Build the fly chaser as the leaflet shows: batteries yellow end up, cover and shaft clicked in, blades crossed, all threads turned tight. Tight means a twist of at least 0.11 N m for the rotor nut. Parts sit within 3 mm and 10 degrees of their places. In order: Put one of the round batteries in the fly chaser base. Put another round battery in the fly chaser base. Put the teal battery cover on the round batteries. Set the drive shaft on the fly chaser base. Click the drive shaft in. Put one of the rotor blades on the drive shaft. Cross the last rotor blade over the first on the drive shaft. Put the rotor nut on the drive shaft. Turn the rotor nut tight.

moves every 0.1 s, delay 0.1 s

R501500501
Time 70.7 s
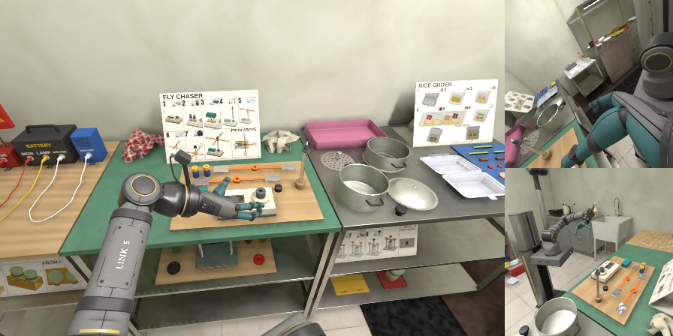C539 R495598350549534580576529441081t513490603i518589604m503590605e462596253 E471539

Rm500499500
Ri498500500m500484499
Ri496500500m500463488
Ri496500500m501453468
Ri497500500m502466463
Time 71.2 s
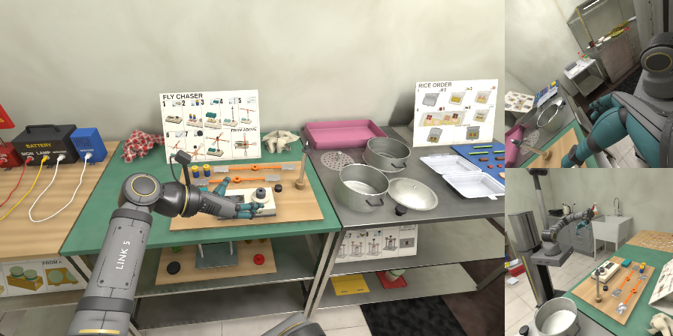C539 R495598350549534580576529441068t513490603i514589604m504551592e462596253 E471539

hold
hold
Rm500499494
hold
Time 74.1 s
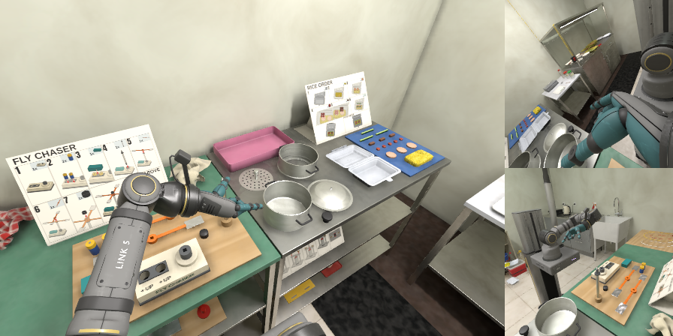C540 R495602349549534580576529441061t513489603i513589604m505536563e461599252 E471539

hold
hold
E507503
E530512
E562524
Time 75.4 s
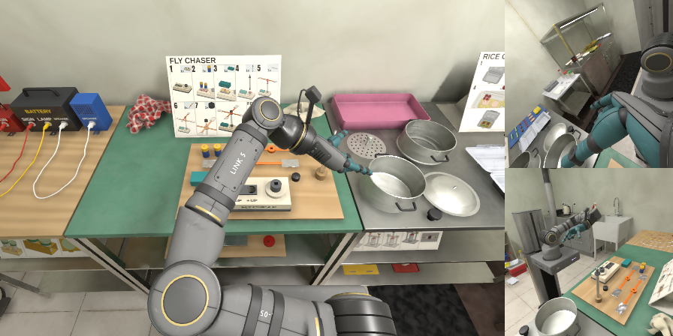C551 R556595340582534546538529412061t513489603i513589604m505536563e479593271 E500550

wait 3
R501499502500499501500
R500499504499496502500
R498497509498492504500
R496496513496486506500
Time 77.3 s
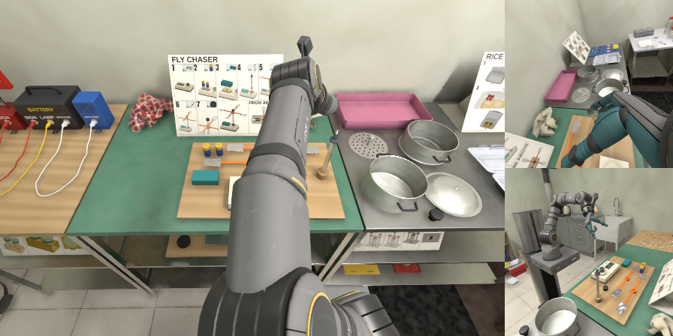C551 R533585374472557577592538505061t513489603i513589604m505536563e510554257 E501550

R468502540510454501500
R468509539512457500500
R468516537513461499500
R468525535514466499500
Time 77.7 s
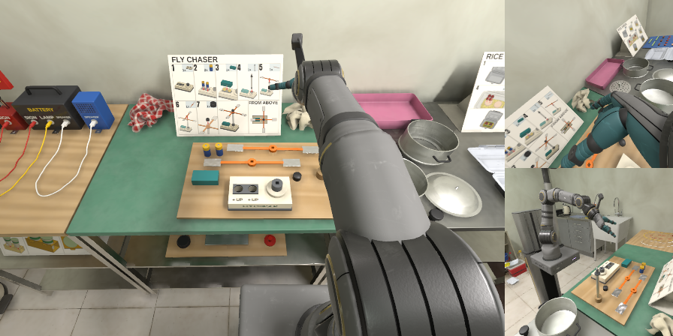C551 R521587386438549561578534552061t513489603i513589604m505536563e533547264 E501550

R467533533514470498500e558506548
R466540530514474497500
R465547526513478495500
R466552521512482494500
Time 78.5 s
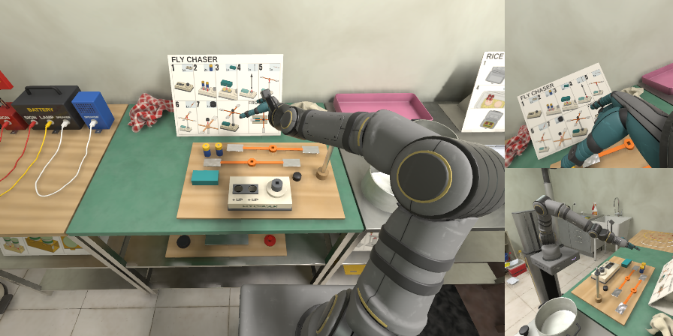C551 R498616399419545537546509588061t513489603i513589604m505536563e557559296 E501550

R475546499505493493500
R479540498504495494500
R483532497503496496500e500519520
R488523497502497497500e501515514
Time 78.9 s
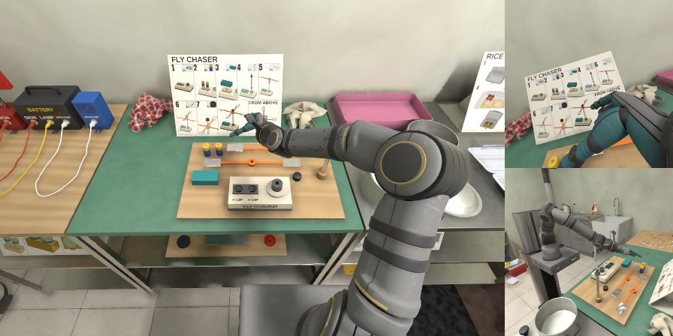C551 R490630399420549534540502592061t513489603i513589604m505536563e557566305 E501550

R493514497501498498500e502510509
hold
hold
hold
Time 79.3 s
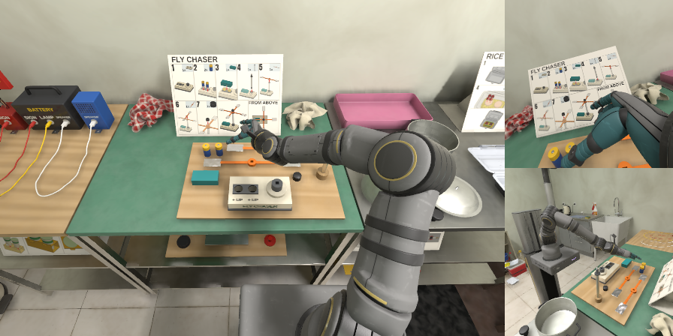C551 R489634398420550533539500592061t513489603i513589604m505536563e558569307 E501550

hold
hold
hold
R502499501
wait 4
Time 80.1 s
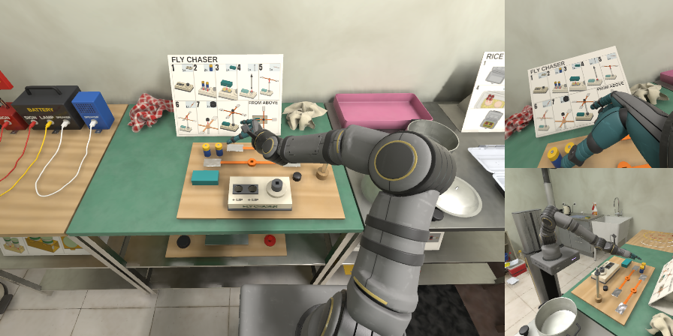C551 R489634398420550533539500592061t513489603i513589604m505536563e558569307 E501550

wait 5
R499502501t500506501i500495501
R497506502t500511501i500489501
R494514505499500498500t500512501i500488501
R490520508499500497500t500512500i500487500
R486528512498500495500t500512500i500489500
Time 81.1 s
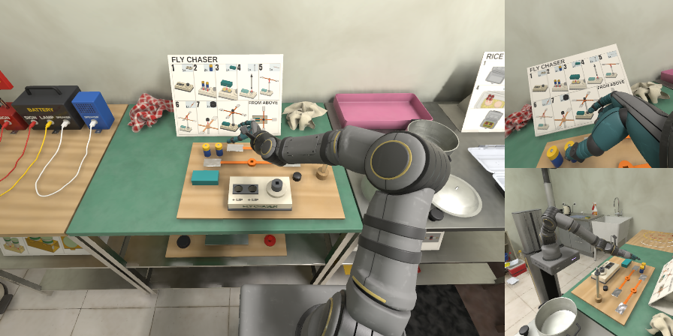C551 R487637399421552533539500592041t513503605i513575605m505536563e556571310 E501550

R483533514498500494500t500505500i500495500m500500499
R483534514498500494500t501516499i501484499m500500498
R485530513498500494500t500503500i500498500m501500500
R489522509t500509499i500491499m500500499
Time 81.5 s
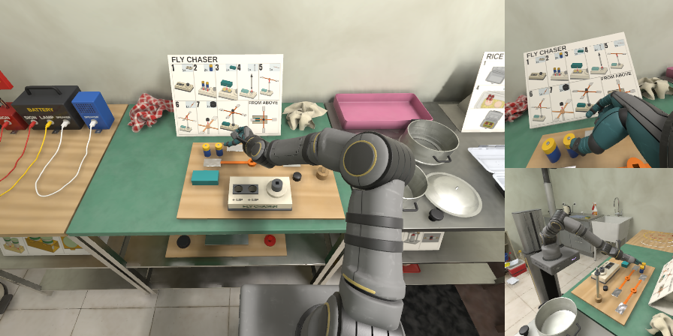C551 R482648404424557531538500592021t513515604i513562605m505536562e549577316 E501550

R493514506499500497500t499496500i499506500m500500501
R497508503
hold
Rt500498500i500502500
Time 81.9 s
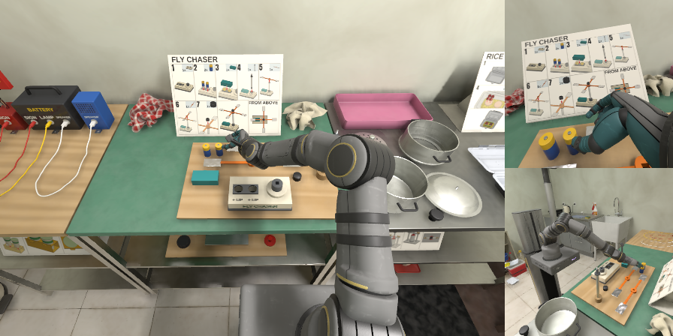C551 R480652405426560531538500592026t512513604i513566605m505536562e546579317 E501550

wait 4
R499500500
R497502501
R494505502
R492508503
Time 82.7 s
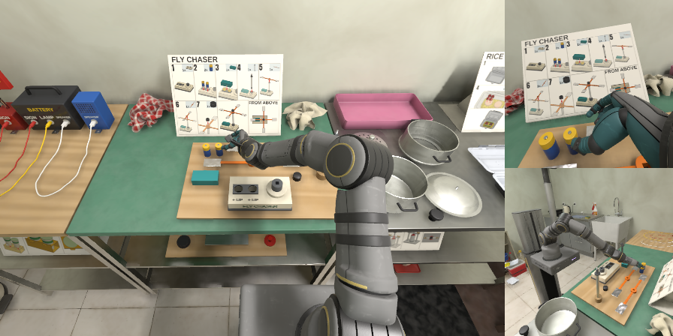C551 R479653405426560531538500592027t512512604i513567605m505536562e545580318 E501550

R488511504
R486514505
R486514505
R487513504
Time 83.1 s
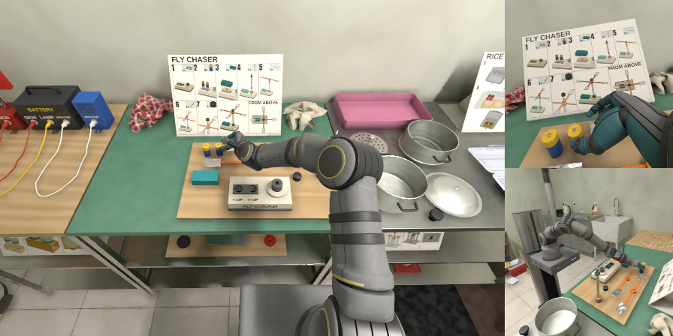C551 R475657407426560531538500592027t512512604i513567605m505536562e541584320 E501550

R491509503
R495506503
hold
R499501501
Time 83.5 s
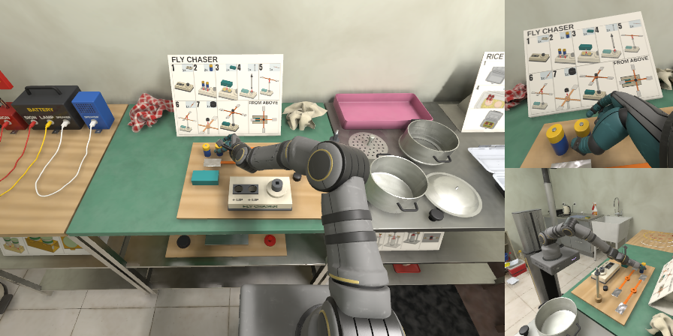C551 R472660408426560531538500592027t512512604i513567605m505536562e539587321 E501550

hold
hold
hold
Rt500503500i500497500
Rt500506500i500495500
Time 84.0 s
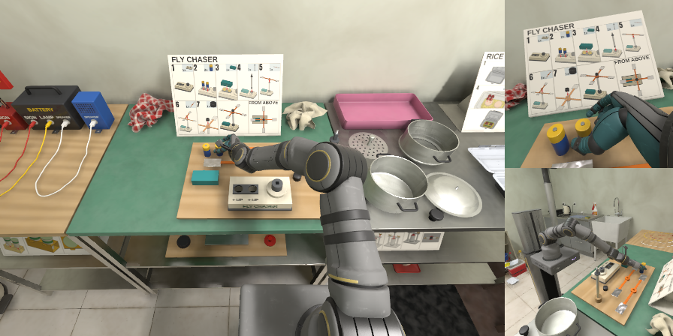C551 R472660408426560531538500592027t512512604i513567605m505536562e539587321 E501550

hold
Rt500504500i500495500
Rt500504500i500495500
hold
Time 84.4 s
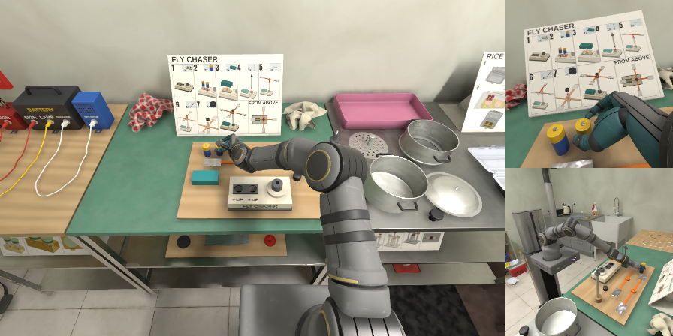C551 R472660408426560531538500592018t513518604i513560605m505536562e539587321 E501550

Rt500504500i500496500
Rt500504500i500496500
Rt500504500i500496500
Rt500501500i500499500
Rt501506498i501493498m500500499
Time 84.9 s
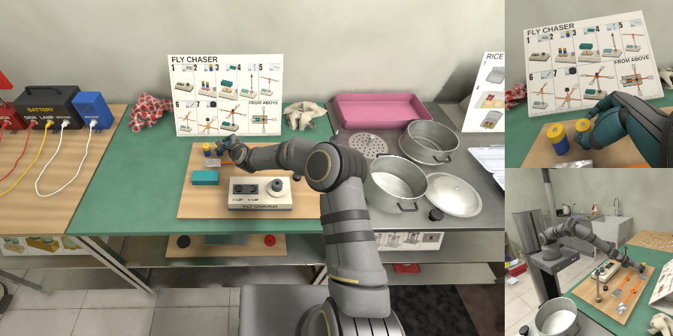C551 R472660408426560531538500592013t513521605i513557606m505536562e539587321 E501550

Rt501512496i502487496m500500497
R501498500t501516495i502485495
R501496500m500500497
R501492499i502485496m500500497
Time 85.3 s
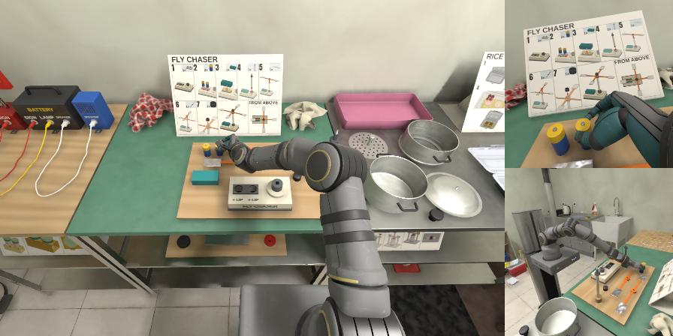C551 R472660408426560531538500592011t512523604i513556605m505537559e539587321 E501550

R502489497500501500500t502515496
R503486494500502500500m500500497
R506482488500503500500
R509478481500504500500
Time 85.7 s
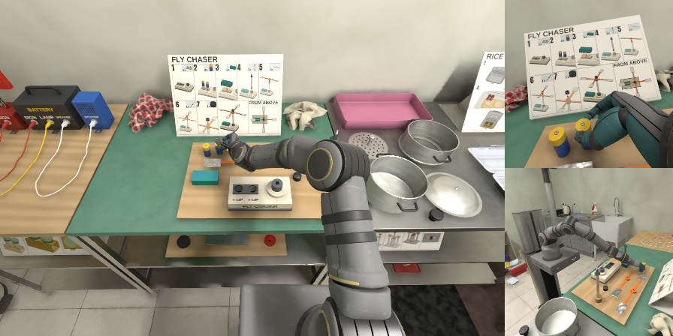C551 R473656407426560532540500592011t512523604i513556605m505537556e539583319 E501550

R513472471500506500500i502485495m500500498
R516469462500509500500
R520471452500512500500
R522477445500514500500m500501499
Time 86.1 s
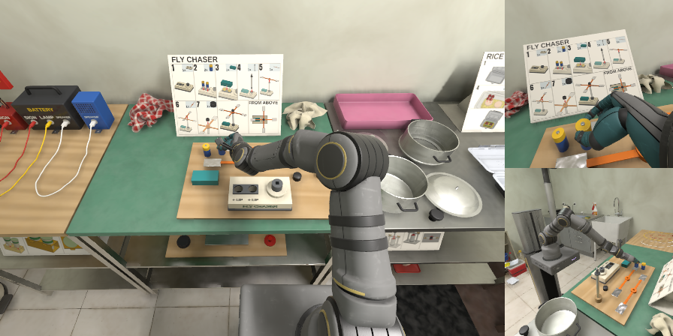C551 R477647396429559539548500588011t513523604i513555605m505537554e540570311 E501550

R525485440499515500500
R526491439499516499500
R526498441499516499500
R523503445500515499500
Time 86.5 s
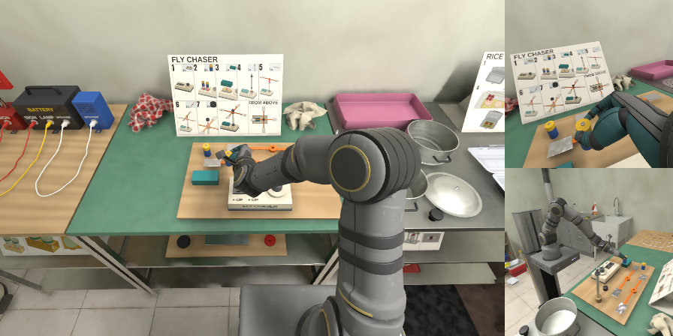C551 R486643377437560550562500578011t513523604i513555605m505538553e539558298 E501550

R520506453500513500500
R516507461500511500500
R511505472500508500500
R507504481500506500500
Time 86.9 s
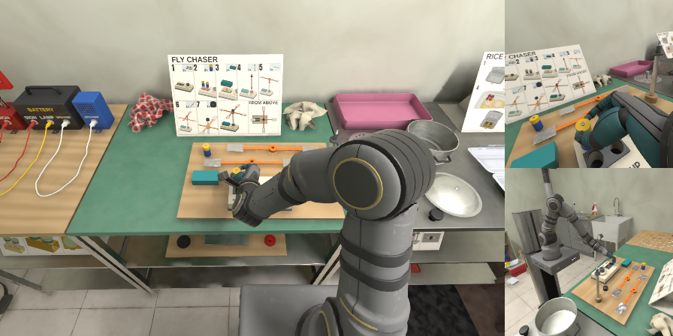C551 R491645363444559558572500570011t513523604i513555605m505538553e537555293 E501550

R504502490
hold
hold
hold
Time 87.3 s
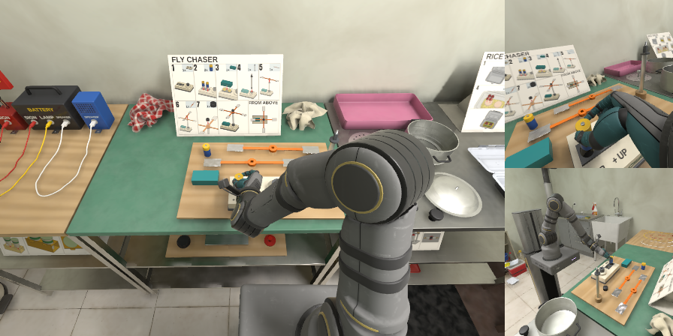C551 R492645361446559559574500568011t513523604i513555605m505538553e536554292 E501550

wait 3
R501501500501500501500
R501504499504500504500
R501506497507500507500
R501508496509500509500
R500508497508500508500e502515522
